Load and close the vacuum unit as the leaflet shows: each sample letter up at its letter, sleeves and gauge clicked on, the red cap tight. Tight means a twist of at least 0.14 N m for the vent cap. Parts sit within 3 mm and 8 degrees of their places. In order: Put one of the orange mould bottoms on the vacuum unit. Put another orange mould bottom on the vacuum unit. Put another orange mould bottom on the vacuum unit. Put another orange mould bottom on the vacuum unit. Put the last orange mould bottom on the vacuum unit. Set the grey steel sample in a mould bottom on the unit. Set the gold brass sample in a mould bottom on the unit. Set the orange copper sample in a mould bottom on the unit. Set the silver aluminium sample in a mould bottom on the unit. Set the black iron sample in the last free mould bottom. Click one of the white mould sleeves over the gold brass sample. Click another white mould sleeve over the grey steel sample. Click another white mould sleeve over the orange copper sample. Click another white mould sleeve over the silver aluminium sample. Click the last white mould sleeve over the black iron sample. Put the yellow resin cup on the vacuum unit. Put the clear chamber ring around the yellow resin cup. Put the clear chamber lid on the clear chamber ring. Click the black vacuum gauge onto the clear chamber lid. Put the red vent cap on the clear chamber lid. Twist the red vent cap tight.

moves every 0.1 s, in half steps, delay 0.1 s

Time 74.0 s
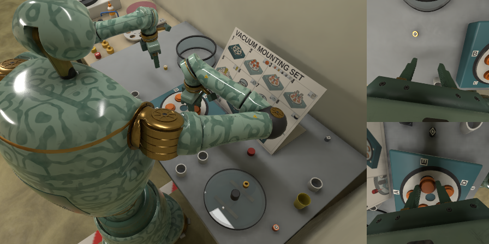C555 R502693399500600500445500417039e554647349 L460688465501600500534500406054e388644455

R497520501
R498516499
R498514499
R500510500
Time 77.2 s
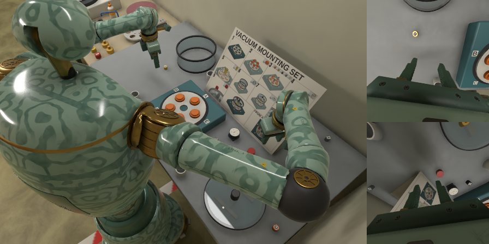C555 R567687357498599511401500487040e546612285 L460688465501600500534500406054e388644455

R595508478503530499500
R600510489504530498500
R604512506504532498500
R608516520504534498500
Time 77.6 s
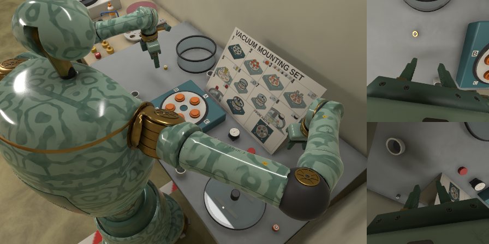C555 R588688352501599514400499508040e547614288 L460688465501600500534500406054e388644455

R609518538504534498500
R603518550505534496500
R598520562505536496500
R589524568503534495500
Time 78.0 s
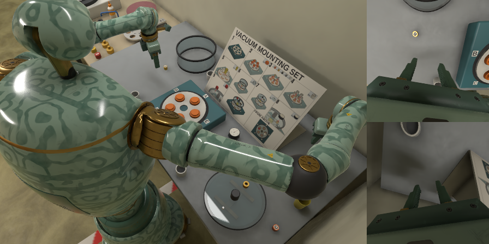C555 R611692359505598517405499533040e555626302 L460688465501600500534500406054e388644455

R574530565503530495500
R557536556503526495500
R530536534501516496500
R508532513499506497500
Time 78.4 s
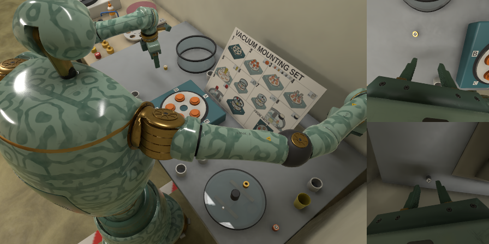C555 R627698371510598518415499553040e559637326 L460688465501600500534500406054e388644455

R501518503
hold
hold
hold
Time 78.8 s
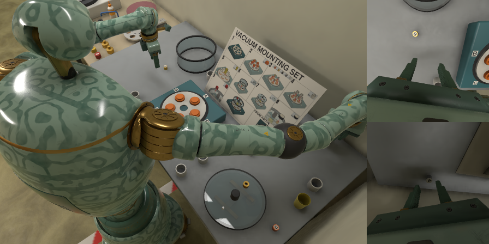C555 R628702373511598518417500555040e558640330 L460688465501600500534500406054e388644455

hold
R498510506
R498522513
R500530512
